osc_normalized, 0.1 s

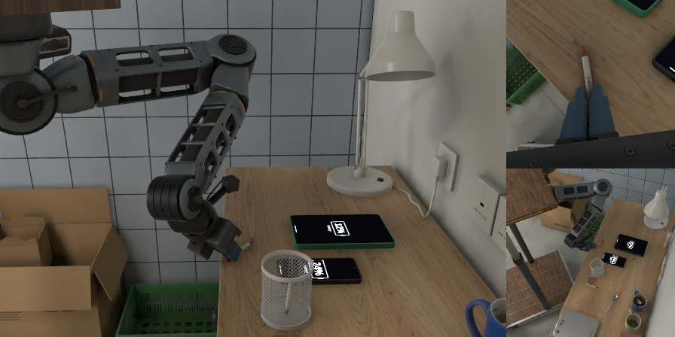R 552 -267 18, 64 9 -77, 14 -99 0, 7. Camera -7 -845 521, 68 63 -38, 68 -73 0

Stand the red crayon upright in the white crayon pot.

[-0.001, -0.016, 0.073, 0.035, 0.004, -0.056, 1.00]
